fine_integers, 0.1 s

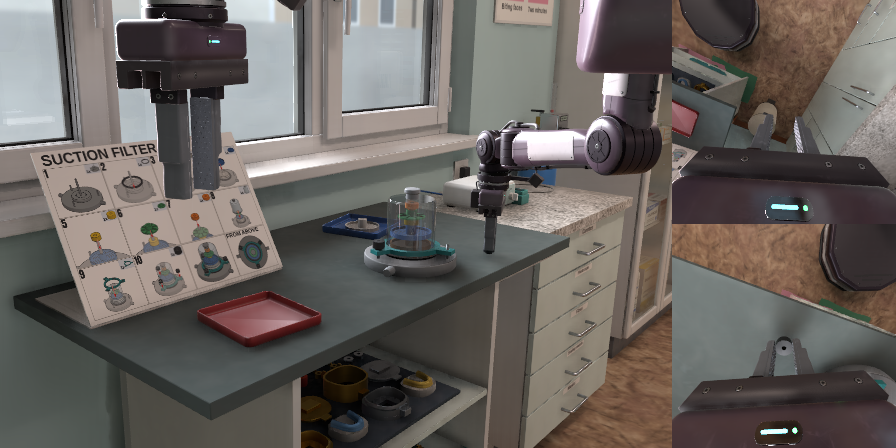R 303 -488 31, 0 0 -100, -6 100 0, 23. L 400 496 334, 0 0 -100, 0 100 0, 30. Base. Camera 96 959 438, 35 -90 -25, -93 -36 1
30335,-48768,3142,987,-31395,-47,2342,40049,49567,33390,-29,-31404,1,3031,0,0,0

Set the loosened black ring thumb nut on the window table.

30288,-48643,2232,1029,-31389,-3,1244,40037,49580,33383,-28,-31400,7,3031,-8,-18,-1
